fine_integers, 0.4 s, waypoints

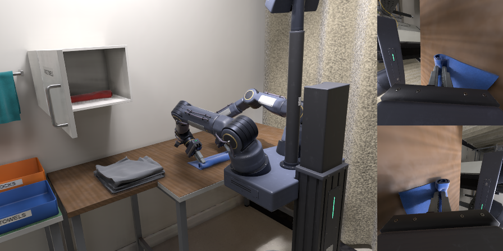R 463 -112 28, -78 -3 -63, -63 -3 78, 6. L 453 109 29, -78 -4 -63, 63 3 -78, 8. Base. Camera -726 942 665, 81 -52 -28, -55 -83 -6
46337,-11233,2781,17175,-16477,-7920,624,45281,10912,2900,-16551,-17403,8285,848,0,0,0

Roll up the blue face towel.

46400,-11253,2714,17242,-16498,-7816,2224,45343,10957,2797,-16588,-17449,8180,653,-6,23,5
